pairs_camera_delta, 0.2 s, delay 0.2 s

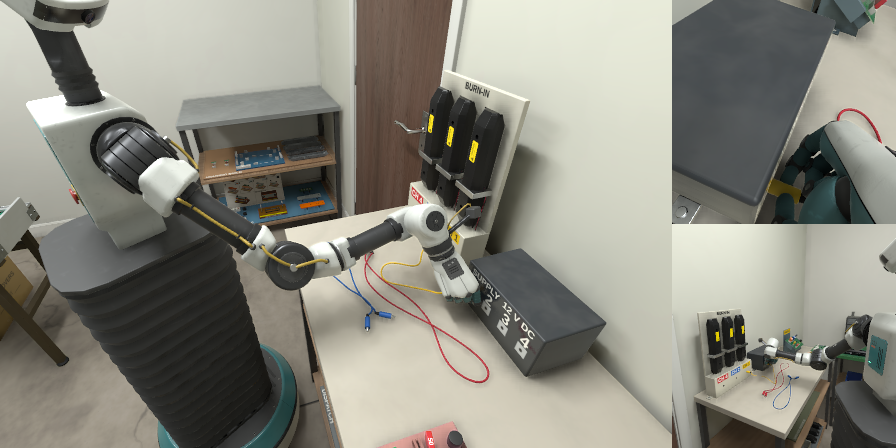R 312 168 796, 36 57 74, 30 67 -67, 0, tips 15 36 106, 18 57 109, 7 45 63, -10 43 56, -21 42 51. Base. Camera 660, -3 -81 -59

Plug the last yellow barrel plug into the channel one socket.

position x=-4 y=-1 z=+0 rotation rx=+0.1 ry=-0.1 rz=-0.9 grip=-1 thumb thumb_x=+5 thumb_y=+16 thumb_z=-9 index index_x=+4 index_y=-18 index_z=-12 middle middle_x=+0 middle_y=+0 middle_z=+0 ring ring_x=+0 ring_y=-1 ring_z=+0 little little_x=+0 little_y=-1 little_z=+0 | base forward=+1 left=+0 turn_left=+0.1
